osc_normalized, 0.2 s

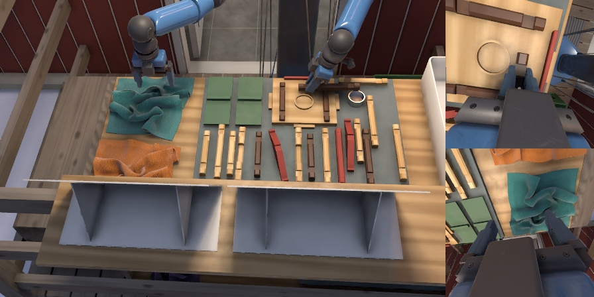R 468 -470 218, 0 0 -100, 0 -100 0, 94. L 336 32 59, 0 -36 -93, -100 0 0, 19. Base. Camera 1501 -99 1366, -56 -10 -82, -7 99 -7

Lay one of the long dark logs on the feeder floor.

[0.000, 0.000, 0.000, 0.000, 0.000, 0.000, -1.00, -0.001, 0.002, -0.028, -0.015, -0.002, 0.004, 1.00, 0.000, 0.000, 0.000]
